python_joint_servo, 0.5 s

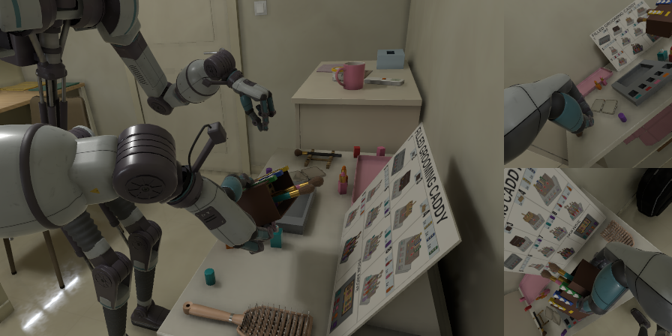R joints 44 62 -36 103 87 -56 96, 675 -273 182, 8 94 -34, 47 -33 -82, 64, tips 22 16 153, 30 100 155, 6 100 154. L joints 8 36 -4 136 22 -68 20, 533 249 153, 22 -4 -97, -96 17 -23, 0, tips 21 -48 153, 25 -65 155, 9 -54 86. Torso joints 517. Base. Camera 864 -794 528, -31 84 -44, 95 31 -7
right.servo_j([0.769, 1.073, -0.626, 1.793, 1.523, -0.971, 1.683])
right.gripper.move(0.064)
right.move_thumb(0.022, 0.016, 0.153)
right.move_index(0.030, 0.100, 0.155)
right.move_middle(0.006, 0.100, 0.154)
left.servo_j([0.135, 0.620, -0.066, 2.378, 0.381, -1.191, 0.341])
left.gripper.move(0.000)
left.move_thumb(0.021, -0.048, 0.153)
left.move_index(0.025, -0.065, 0.155)
left.move_middle(0.009, -0.054, 0.086)
torso.move(0.517)
base.move(0.000, 0.000, 0.000)

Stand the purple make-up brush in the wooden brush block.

right.servo_j([0.748, 1.059, -0.634, 1.631, 1.698, -1.118, 1.669])
right.gripper.move(0.049)
right.move_thumb(0.027, 0.054, 0.145)
right.move_index(0.029, 0.076, 0.150)
right.move_middle(0.006, 0.089, 0.151)
left.servo_j([0.134, 0.620, -0.066, 2.378, 0.381, -1.190, 0.341])
left.move_thumb(0.022, -0.051, 0.152)
left.move_index(0.026, -0.062, 0.154)
